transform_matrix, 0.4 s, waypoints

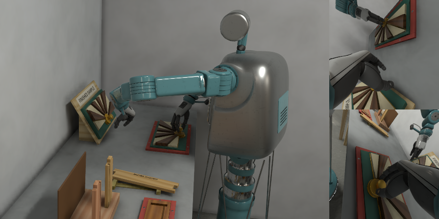R 350 -29 819, 0 -1 -100, 32 95 -1, 28, tips 14 25 125, 24 68 126, 6 69 125. L 542 220 863, 48 -2 -88, 19 98 8, 26, tips 15 -18 124, 15 -75 126, 7 -44 74. Base. Camera -404 1533 1529, 45 -83 -34, -86 -50 7
right matrix: -0.946 0.323 0.005 0.350 0.323 0.946 -0.007 -0.029 -0.007 -0.005 -1.000 0.819; gripper: 0.028; thumb: 0.014 0.025 0.125; index: 0.024 0.068 0.126; middle: 0.006 0.069 0.125
left matrix: -0.855 0.193 0.482 0.542 0.210 0.978 -0.019 0.220 -0.475 0.085 -0.876 0.863; gripper: 0.026; thumb: 0.015 -0.018 0.124; index: 0.015 -0.075 0.126; middle: 0.007 -0.044 0.074
base: 0.000 0.000 0.000

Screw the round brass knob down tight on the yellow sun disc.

right matrix: -0.835 -0.550 0.002 0.351 -0.550 0.835 -0.005 -0.029 0.001 -0.005 -1.000 0.820; gripper: 0.034; thumb: 0.015 0.024 0.124; index: 0.024 0.070 0.125; middle: 0.006 0.070 0.125
left matrix: -0.855 0.193 0.482 0.542 0.209 0.978 -0.020 0.220 -0.475 0.084 -0.876 0.863
